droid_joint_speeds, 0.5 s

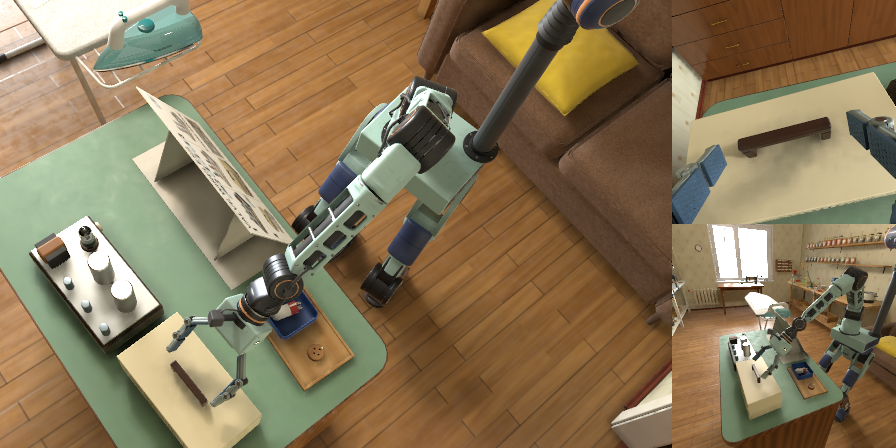R joints -22 44 -25 91 -120 -4 -40, 778 16 148, 73 -10 -68, -14 -99 0, 128. Torso joints 301. Camera 986 271 1511, -43 -17 -89, -63 76 16

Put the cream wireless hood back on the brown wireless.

[0.10, 0.12, 0.10, -0.12, 0.01, 0.04, -0.04, 0.08, 0.000]
